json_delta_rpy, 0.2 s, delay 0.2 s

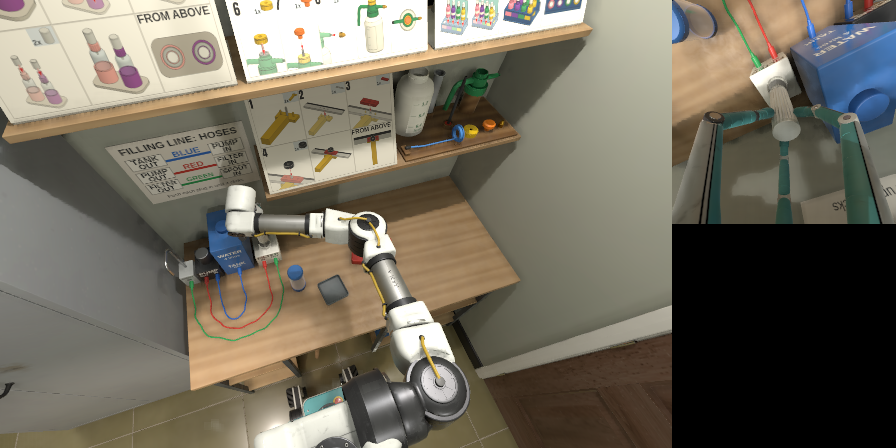R 703 71 1059, 30 -1 -95, 80 55 24, 34, tips 0 -23 198, 20 11 199, -21 13 199. Camera 45 -25 2018, 51 -17 -84, -31 -95 0

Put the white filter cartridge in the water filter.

{"arm": {"position": {"x": -0.9, "y": 0.9, "z": -0.5}, "grip": 0.11}}
